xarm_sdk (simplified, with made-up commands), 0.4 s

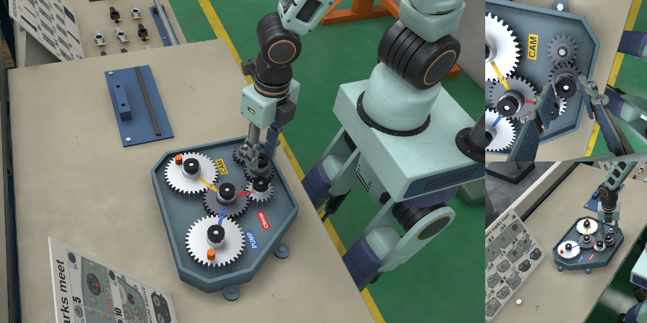R 299 -32 101, 0 0 -100, -91 -41 1, 40. Base. Camera 605 551 828, -27 -60 -75, -94 34 7
arm.set_servo_cartesian([298.6, -31.9, 101.3, 179.7, -0.1, -65.5])
arm.set_gripper_position(248)
base.move(0.0, 0.0, 0.0)

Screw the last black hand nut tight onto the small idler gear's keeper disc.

arm.set_servo_cartesian([298.6, -31.8, 101.4, 179.8, -0.1, -65.5])
arm.set_gripper_position(112)
